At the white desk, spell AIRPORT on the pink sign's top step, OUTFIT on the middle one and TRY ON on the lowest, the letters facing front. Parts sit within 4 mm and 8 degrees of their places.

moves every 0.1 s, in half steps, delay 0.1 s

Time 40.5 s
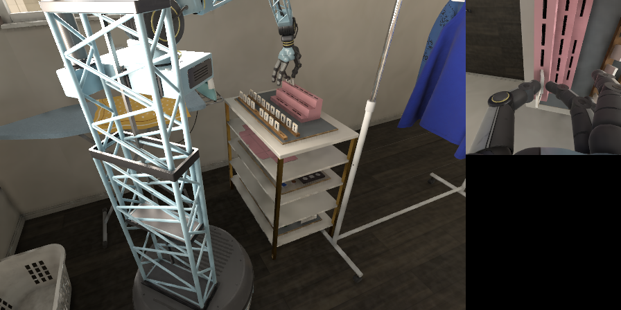C534 R581627645516598510409519462008t500483675i530598674m500514678r470598674e527494552

R430492525498500504500i500516491r500519489
R408510537496502507500i500519487r500518488
R395522544493500510500i500513490r500513490
R393532543491500511500i500510492r500508493
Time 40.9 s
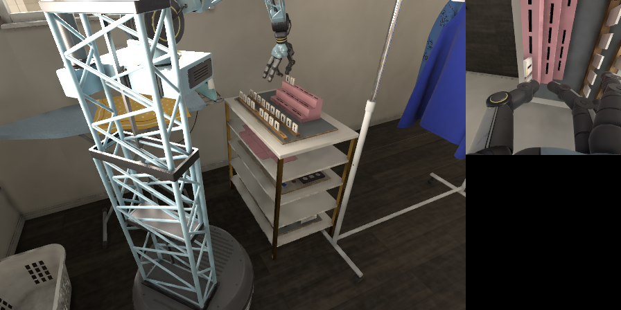C534 R572623648515598510409517462014t500480675i530611667m500518678r470613666e522490555

R398536544493500513500r500505496
R398542544493502513500i500504497
R401548544494500511500r500502499
R401552544494500511500
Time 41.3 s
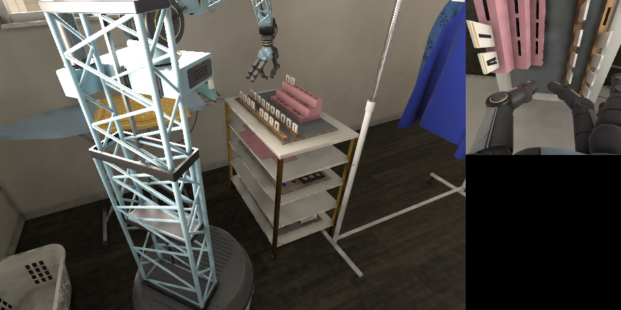C534 R548631657506600504408507462015t500480675i530624657m500518678r470624657e515498563

R410556538497500508500
R421562533497500506500
R441558525
R464548514
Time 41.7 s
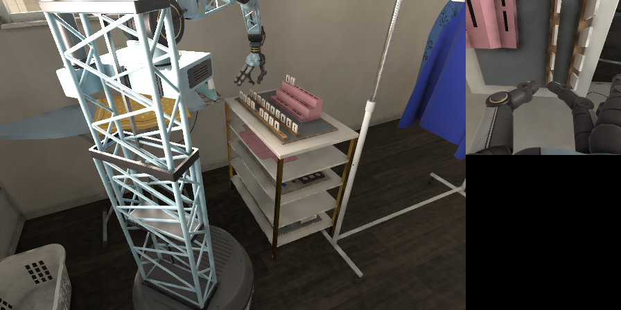C534 R530642665500600500407500462015t500480675i530625657m500518678r470624658e507510570

R486530505
hold
hold
hold
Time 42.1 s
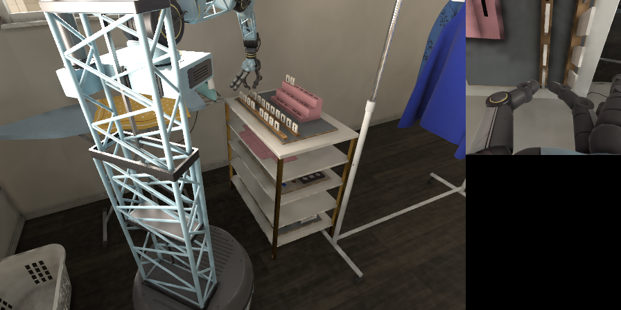C534 R525649666500600500407500462015t500480675i530625657m500518678r470623658e504516573

hold
hold
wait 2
R500510500
R500520500m500499500
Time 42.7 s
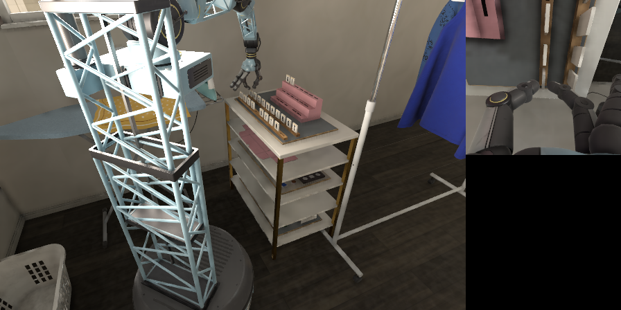C534 R525649666500600500407500462015t500480675i530625657m500518678r470623658e504516572

R499528499t500504500m500495500
R500524500
R500516500m500495500
R500512500t500504500m500495500
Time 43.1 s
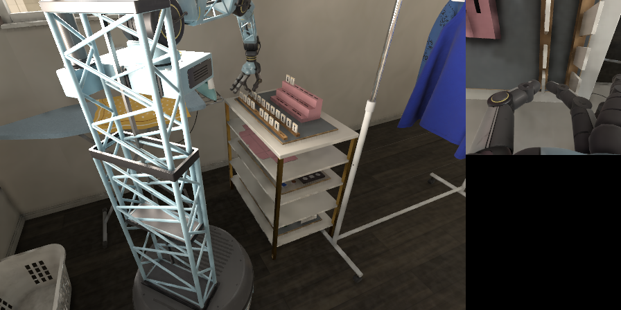C534 R525654666500600500407500462008t500483675i530625657m500514678r470623658e503520573

Rm500495500
Rt500504501m500495500
Rt500501500i500499501m500497499r500501499
Rt500503498i500495504m500493496r500499501
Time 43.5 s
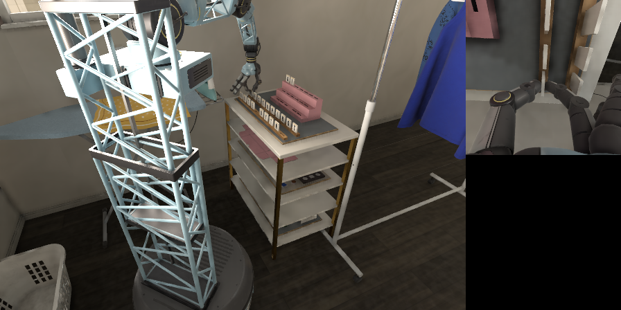C534 R525655666500600500407500462003t500485676i530625657m500511679r470623658e503521573

Rt500506496i500493506m500489494r500494505
R500494500i500493506r500491507
R500484500t500507498i500492506m500489496r500491507
R501470499t500507498i500492506r500492506
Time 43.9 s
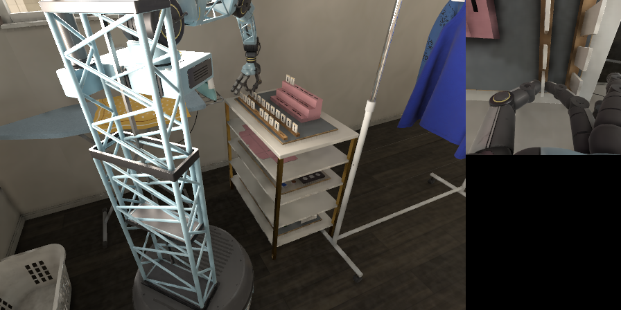C534 R525655666500600500407500462001t500485675i530618662m500510677r470617664e503521573

R501460499i500492506r500492505
R504442496i500492505r500492505
R512424489501500499500i500492505m500489495r500492505
R526414475504500496500i500492505r500492505
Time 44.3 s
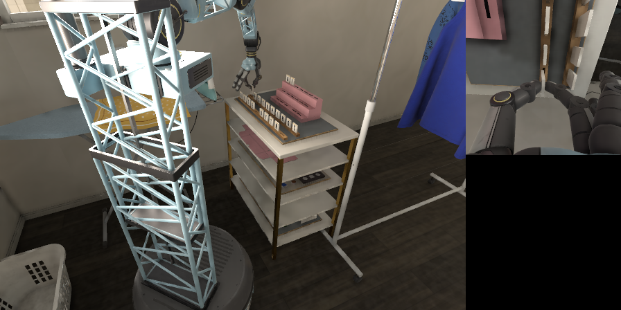C534 R525646666500600500407500462001t500486675i530608669m500510678r470607670e504514572

R542414457506500495500i500492505r500493504
R557424444507500493500
R567436440509498492500e524400453
R573446437510498490500e523410451
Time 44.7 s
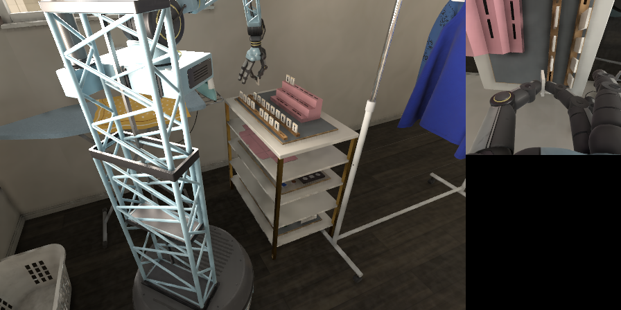C534 R534629657505600506408507462001t500486675i530600675m500510678r470600674e509493565

R574456436510498488500r500498501e524422450
R583464433510500488500e528436449
R584472435510500490500e527446450
R590480438510500490500
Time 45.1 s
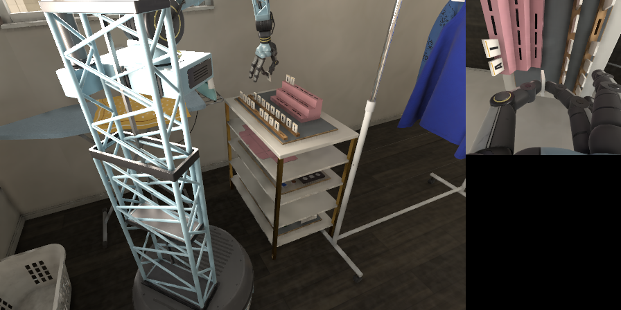C534 R550621645513598514409517462001t500486675i530599675m500510678r470598675e514477555

R591488442510498490500
R596498451509498489500
R600510458509498489500
R596524473507500493500
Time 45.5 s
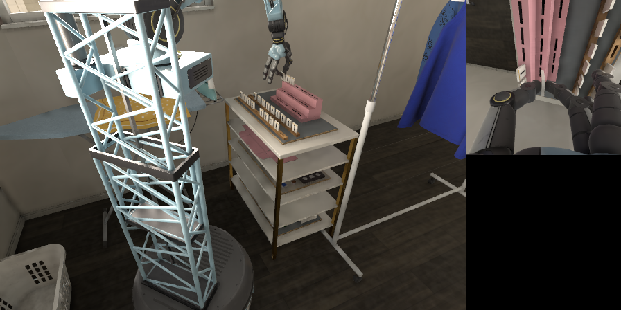C534 R570619634519596520411526463001t500486675i530599675m500510678r470598675e521471547

R585534491506500495500
R565534505
R539530510
R520516509
